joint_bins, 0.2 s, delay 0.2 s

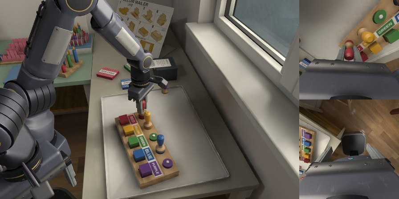R joints -58 35 -19 92 -4 68 43, 373 56 251, 0 0 -100, 0 -100 0, 110. L joints 14 23 -60 114 21 36 -74, 208 524 81, 0 0 -100, 18 -98 0, 24. Torso joints 484. Base. Camera 680 20 688, -50 59 -63, 77 64 -2

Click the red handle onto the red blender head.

128 128 128 128 128 128 128 255 134 131 133 128 132 125 125 30 128 128 128 128
